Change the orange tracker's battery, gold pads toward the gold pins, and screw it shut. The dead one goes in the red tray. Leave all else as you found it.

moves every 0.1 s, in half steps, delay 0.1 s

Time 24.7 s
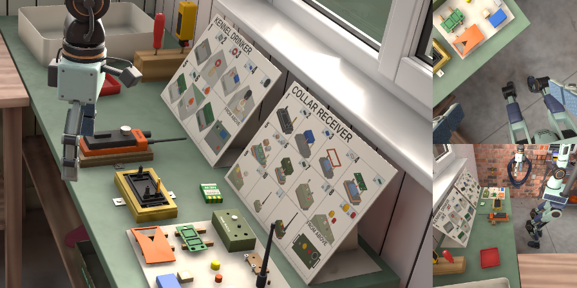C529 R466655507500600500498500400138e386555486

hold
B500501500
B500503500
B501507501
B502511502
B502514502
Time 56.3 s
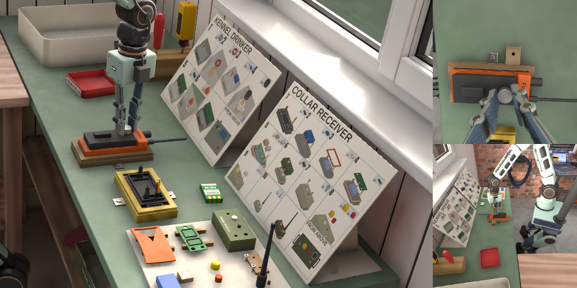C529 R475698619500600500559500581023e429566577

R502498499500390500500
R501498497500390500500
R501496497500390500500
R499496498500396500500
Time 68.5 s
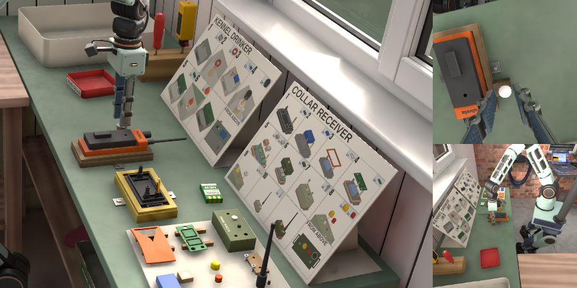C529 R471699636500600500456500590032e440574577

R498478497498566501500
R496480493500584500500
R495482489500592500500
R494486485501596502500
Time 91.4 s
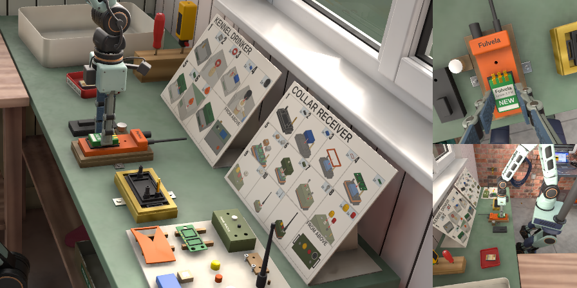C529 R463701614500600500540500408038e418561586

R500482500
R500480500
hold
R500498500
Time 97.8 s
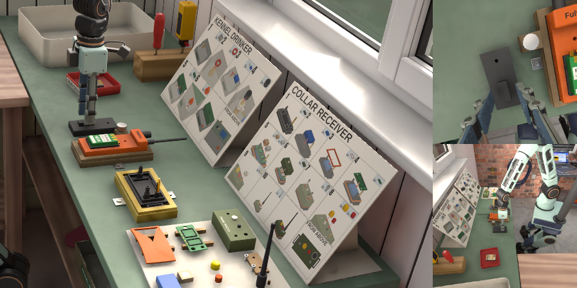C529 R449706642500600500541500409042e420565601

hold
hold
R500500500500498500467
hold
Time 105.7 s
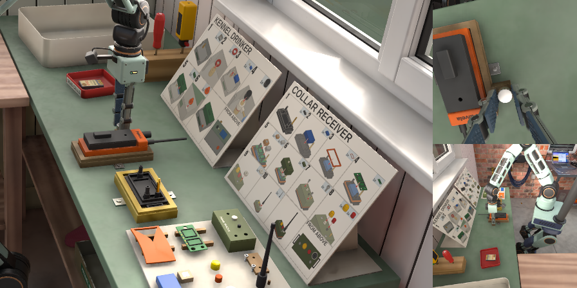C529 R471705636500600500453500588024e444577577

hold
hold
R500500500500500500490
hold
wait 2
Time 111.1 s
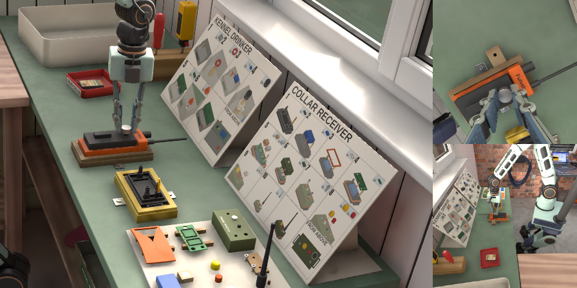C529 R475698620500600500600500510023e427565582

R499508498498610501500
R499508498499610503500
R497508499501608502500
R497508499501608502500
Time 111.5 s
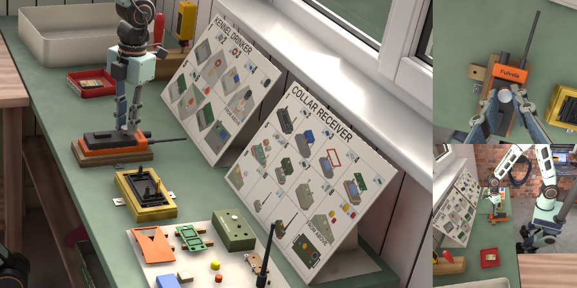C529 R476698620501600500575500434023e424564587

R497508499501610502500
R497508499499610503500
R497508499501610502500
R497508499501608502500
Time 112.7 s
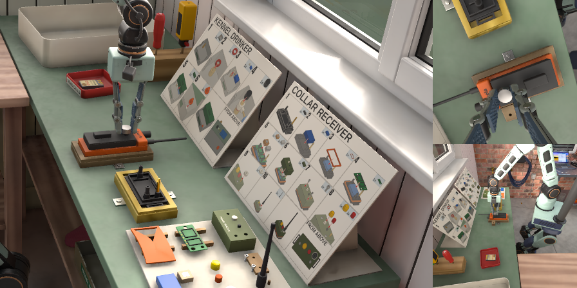C529 R475698619500600500404500470023e418564599

R498508501500500500511
hold
hold
hold
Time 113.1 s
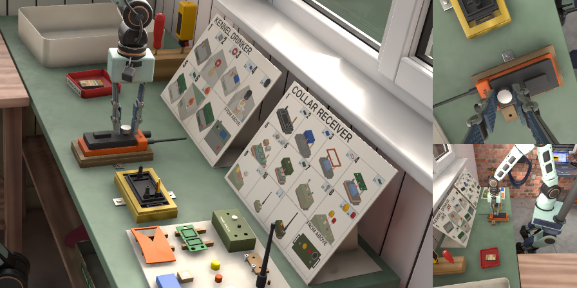C529 R475699619500600500404500470034e419564599

R500498500500494500500
R500498500500456500500
R500498500500414500500
R500500500500394500500
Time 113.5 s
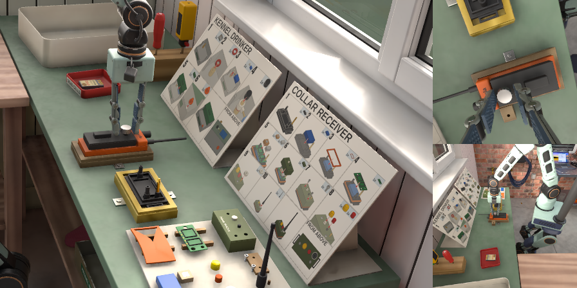C529 R475698619500600500409500458034e419564599

R500500500500392500500
R500498500500392500500
R500498500500392500500
R500498500500392500500
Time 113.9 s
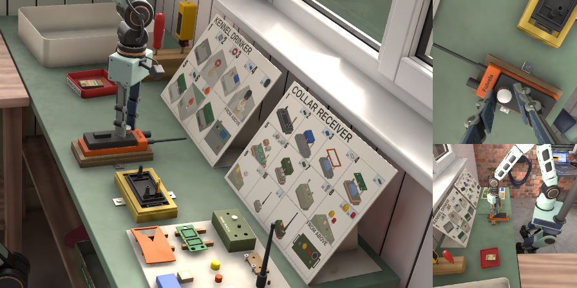C529 R475698619500600500468500405034e421564594

R500500500500392500500
R502500499500392500500
R500500500500392500500
R500498500500392500500
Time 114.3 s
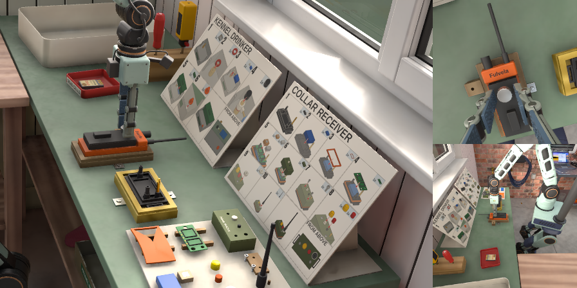C529 R475698619500600500547500412034e423564589

R499498498500392500500
R500500500500392500500
R500500500500392500500
R500500500500392500500
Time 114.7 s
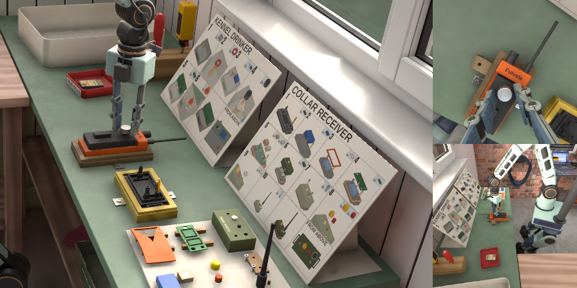C529 R475698619500600500597500474034e425565585

R500500500500392500500
R500500500500394500500e517508469
R500500500500392500500
R502500499500392500500
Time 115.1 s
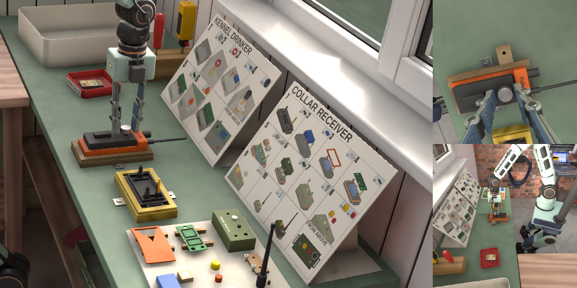C529 R475698619500600500585500553034e428566579

R500500500500392500500
R500500500502392499500
R500500500502392499500
R500500500500392500500
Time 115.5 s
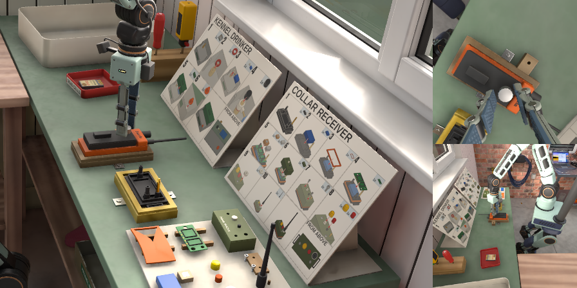C529 R475697619500600500520500598034e432568572

R500500500500400500500
R500502500500438500500
R500502500500478500500
hold
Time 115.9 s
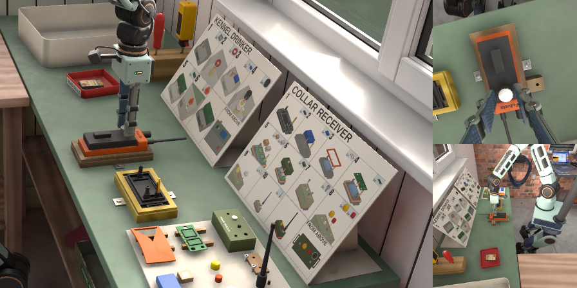C529 R475698619500600500453500588034e435571566

hold
R500500500500502500481
hold
hold
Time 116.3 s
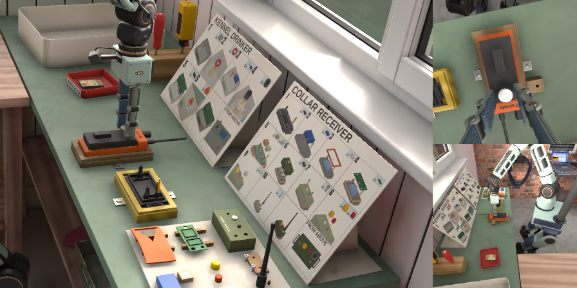C529 R475698619500600500453500588032e435571566

hold
hold
hold
R500500500500508500500
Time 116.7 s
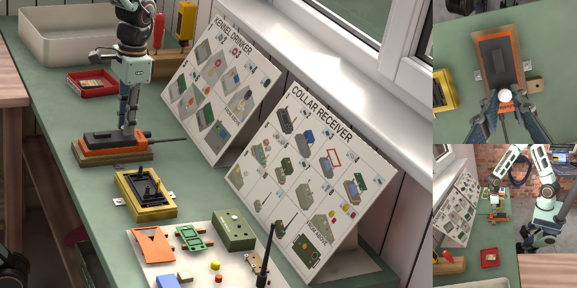C529 R475698619500600500453500588023e435571566

R500500500500544500500
R500500500500584500500
R500500500500604500500
R500502500500610500500
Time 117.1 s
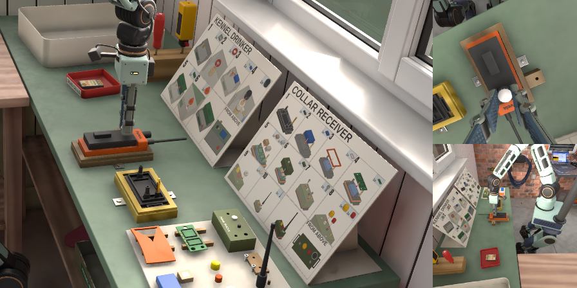C529 R475698619500600500484500599023e434569569

R500502500500610500500
R500502500500608500500
R499502498500608500500
R499502498501606502500
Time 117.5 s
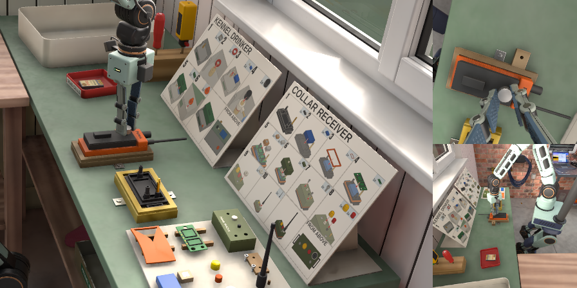C529 R475698619500600500562500579023e430567576

R500502500500608500500
R500502500498608501500
R500502500498608501500
R500502500500606500500
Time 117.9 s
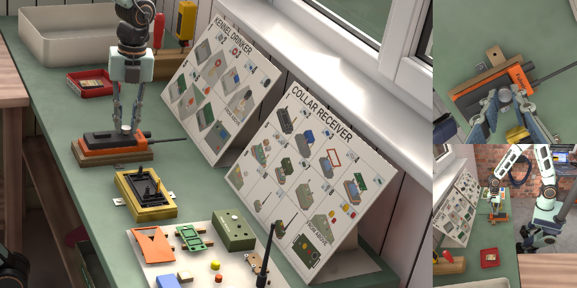C529 R475698619500600500600500509023e427565582

R500502500501606502500
R500502500501608502500
R498502501498608501500
R498502501498610501500
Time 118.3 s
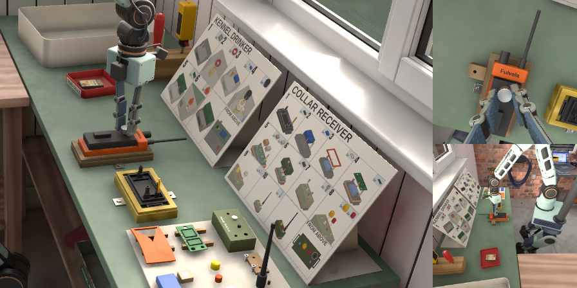C529 R475698619500600500575500434023e424564587

R500502500501608502500
R500502500500608500500
R500502500500608500500
R500502500500606500500
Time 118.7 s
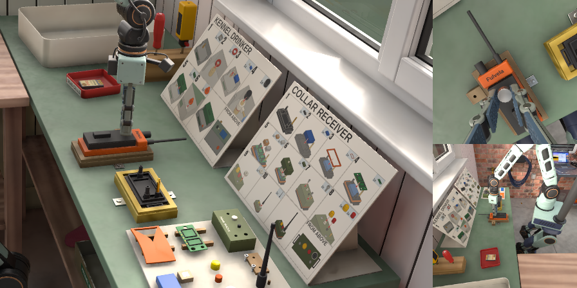C529 R475698620500600500492500400023e421564593

R499502498500608500500
R500502500500608500500
R500502500500608500500
R500502500500598500500
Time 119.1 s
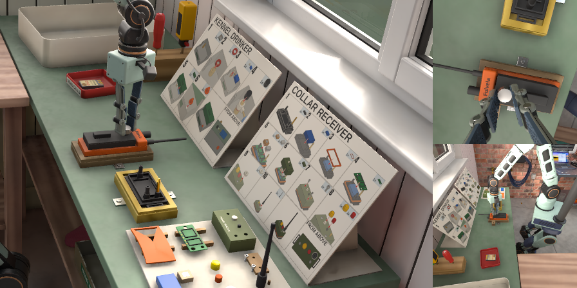C529 R475698619500600500429500430023e420564596

R500502500500562500500
R500502500500522500500
R500502500500504500500
hold
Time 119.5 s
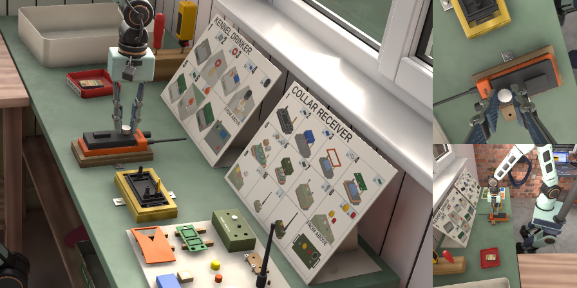C529 R475698619500600500404500471023e418564599

hold
R500502500500498500511
hold
hold
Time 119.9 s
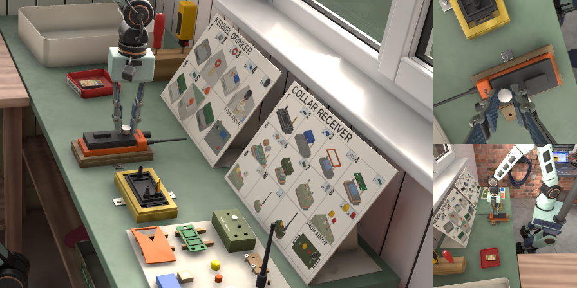C529 R475698619500600500404500471028e418564599

hold
R500500500500492500500
R500500500500454500500
R500500500500414500500
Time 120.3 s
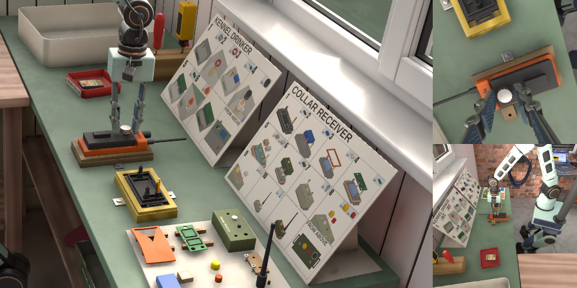C529 R475698619500600500405500469034e419564599

R500498500502396499500
R500498500502392499500
R500498500500392500500
R500500500500392500500
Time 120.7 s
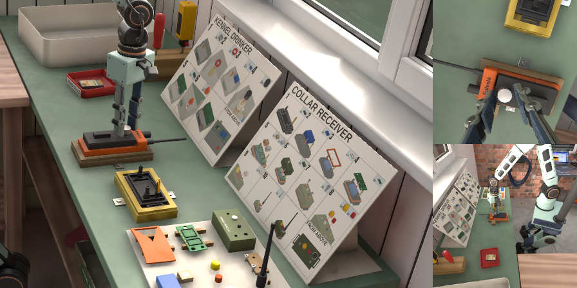C529 R475698619500600500449500414034e420564595

R500500500500394500500
R500500500500392500500
R500500500500390500500
R500500500500392500500
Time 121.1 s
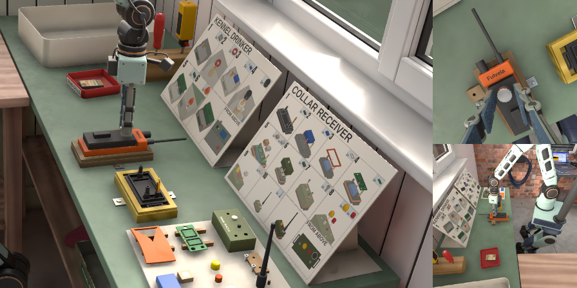C529 R475698619500600500528500404034e422564590

R500500500500392500500
R500500500500394500500
R500500500500392500500
R500500500500392500500
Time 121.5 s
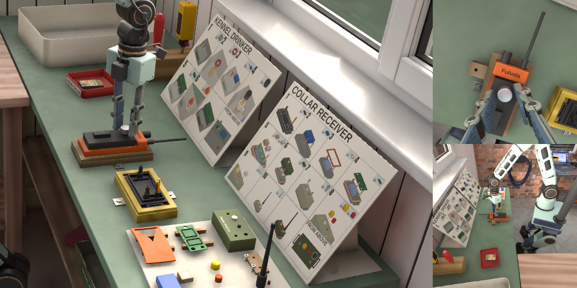C529 R475698619500600500589500455034e425564586

R500502500500392500500
R500500500502394499500
R500500500502394499500
R499500498500394500500
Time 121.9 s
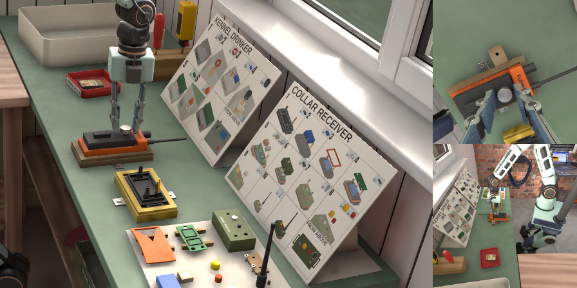C529 R475698619500600500594500535034e427565581

R500500500500392500500
R503500501500392500500
R500500500500392500500
R500500500500392500500e520514462
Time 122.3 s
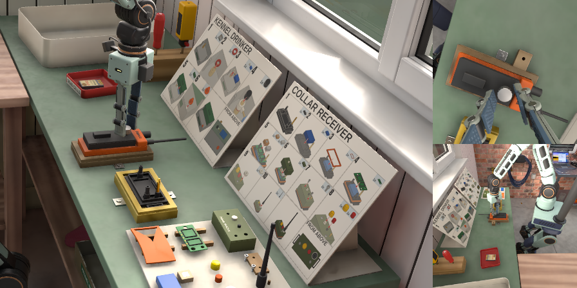C529 R475698619500600500539500592034e430567575

R500500500500394500500
R500500500500400500500
R500500500502438499500
R499500498502478499500
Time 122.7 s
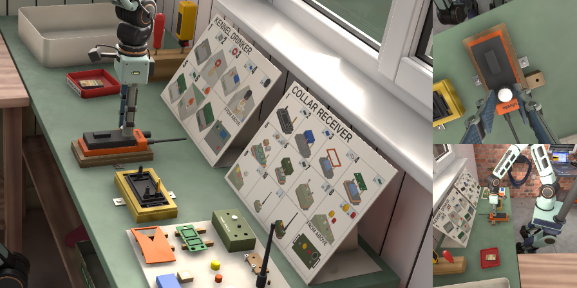C529 R475698619500600500462500593034e435570567

hold
hold
R500500500498500501481
hold
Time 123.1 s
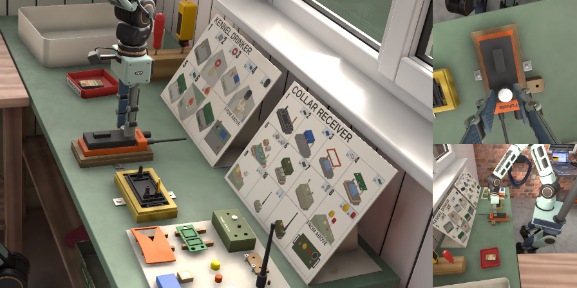C529 R475698619500600500453500588034e435571566

hold
hold
hold
hold
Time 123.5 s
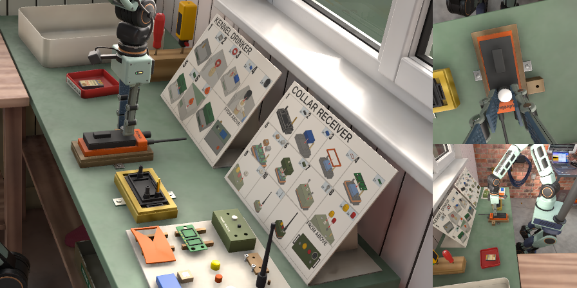C529 R475698619500600500453500588023e435571566

R500500500500508500500
R500502500500546500500
R500502500500586500500
R500502500500604500500
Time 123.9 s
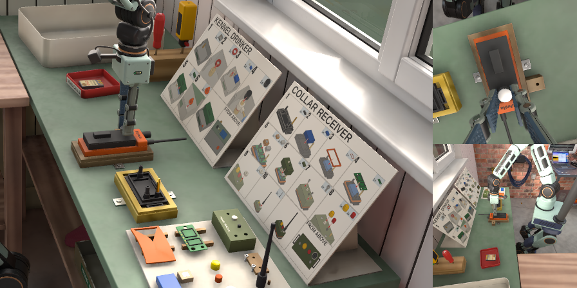C529 R475698619500600500466500594023e434570568

R500504500500608500500
R500504500500608500500
R500504500500610500500
R500504500500610500500
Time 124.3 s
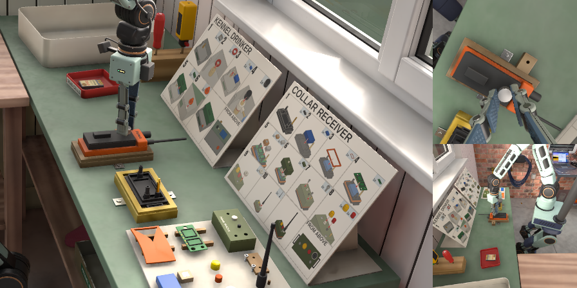C529 R475698619500600500553500585023e430567576

R500504500500608500500
R500506500500606500500
R500506500500608500500
R500506500500608500500
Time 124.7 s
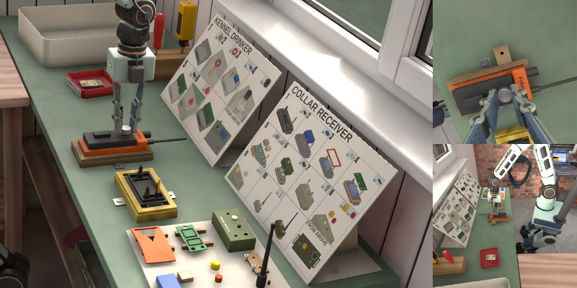C529 R475698619500600500596500529023e427565581

R500506500500608500500
R500506500498608501500
R500506500499608503500
R500506500501606502500
